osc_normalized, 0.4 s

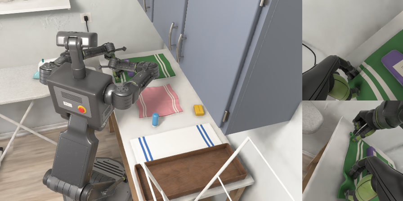R 515 68 16, 7 -12 -99, 91 41 1, 32, tips 14 21 124, 24 69 125, 6 67 125, -10 40 66, -21 39 60. L 659 193 17, 1 0 -100, -81 -59 -1, 24, tips 14 -25 125, 24 -64 126, 7 -64 125, -10 -40 66, -21 -39 59. Base. Camera -825 -694 1228, 68 26 -68, 38 -92 4

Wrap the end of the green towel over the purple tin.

[0.026, 0.011, 0.001, 0.000, 0.000, 0.000, 0.40, 0.000, -0.014, 0.000, -0.002, -0.030, 0.001, 0.000, -0.037, 0.003, 0.000, 0.000, 0.000, 0.000, 0.000, 0.000, -0.022, -0.017, -0.002, 0.000, 0.000, 0.000, 0.85, -0.002, -0.035, -0.002, 0.001, 0.047, -0.001, 0.000, 0.038, 0.000, 0.000, 0.000, 0.000, 0.000, 0.000, 0.000, 0.000, 0.000, 0.000]
